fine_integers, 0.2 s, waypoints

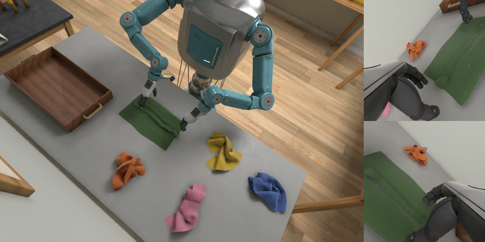R 503 -68 879, -2 0 -100, 100 0 -2, 82, tips 15 -2 124, 21 95 126, 4 95 126. L 488 188 899, -2 0 -100, -97 25 2, 53, tips 15 -13 124, 21 -81 125, 4 -81 125. Base. Camera 949 357 1792, -44 -20 -87, -60 79 12
50266,-6821,87940,-22048,-22156,236,8156,1499,-160,12448,2133,9490,12587,406,9501,12554,48775,18842,89854,19148,-24711,-280,5259,1533,-1323,12412,2117,-8062,12542,430,-8102,12541,0,0,0

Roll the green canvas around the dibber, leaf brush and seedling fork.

49437,-4599,87172,-22169,-22270,-40,8143,1508,-150,12452,2128,9511,12583,412,9488,12551,46854,21379,90041,17347,-26199,-43,4966,1531,-1618,12412,2117,-7853,12542,428,-8004,12536,-1,-58,-2
